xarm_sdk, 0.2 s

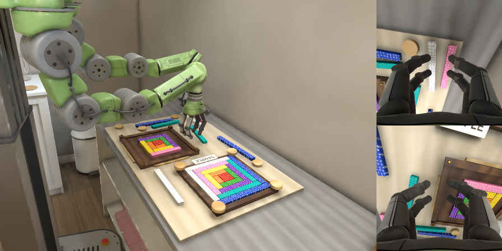R 543 31 81, 0 0 -100, -90 -44 0, 33, tips 18 -25 147, 18 25 146, -18 24 147, -18 -25 146. L 631 351 72, -2 0 -100, 94 34 -2, 34, tips 18 25 147, 18 -25 147, -18 -24 146, -18 25 147. Base. Camera 197 -941 594, 29 86 -42, 95 -29 5
right.set_servo_cartesian([542.5, 31.3, 81.5, 179.9, 0.3, -63.7])
right.set_gripper_position(225)
right.move_thumb(18.5, -24.6, 146.5)
right.move_index(18.4, 24.8, 146.5)
right.move_middle(-18.4, 24.4, 146.5)
right.move_ring(-18.4, -24.5, 146.4)
left.set_servo_cartesian([631.0, 351.0, 72.2, -178.9, -0.3, 110.0])
left.set_gripper_position(227)
left.move_thumb(18.4, 24.9, 146.8)
left.move_index(18.4, -24.8, 146.6)
left.move_middle(-18.4, -24.4, 146.5)
left.move_ring(-18.4, 25.0, 146.6)
base.move(0.0, 0.0, 0.0)

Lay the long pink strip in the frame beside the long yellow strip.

right.set_servo_cartesian([576.5, 0.1, 80.5, 179.8, -0.2, -80.2])
right.set_gripper_position(229)
right.move_thumb(18.4, -24.9, 146.6)
right.move_index(18.4, 25.3, 146.6)
right.move_middle(-18.4, 24.9, 146.6)
right.move_ring(-18.4, -25.0, 146.5)
left.set_servo_cartesian([659.1, 352.4, 50.6, -179.8, 0.2, 104.0])
left.move_index(18.4, -25.3, 146.7)
left.move_middle(-18.4, -24.7, 146.6)
left.move_ring(-18.4, 25.4, 146.5)
base.move(0.0, -0.1, 0.0)
